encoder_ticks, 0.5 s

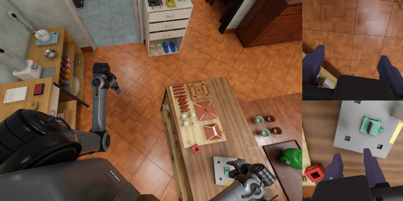R joints 5 2 23 89 -7 -93 11, 434 -403 947, 1 -1 -100, -46 -89 0, 38. L joints -1 -4 43 111 -7 -108 -36, 320 480 1028, 0 0 -100, 0 -100 0, 94. Torso joints 656. Base. Head 41 69. Camera 202 37 1763, 27 24 -93, 65 -76 0
2101,2069,2309,3057,1969,987,2178,38,2037,2003,2535,3308,1964,825,1640,94,656,0,0,2048,2512,2830

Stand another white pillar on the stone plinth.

2088,2049,2170,3080,1908,978,2135,38,2037,2003,2536,3308,1964,825,1639,94,656,0,0,2048,2512,2830
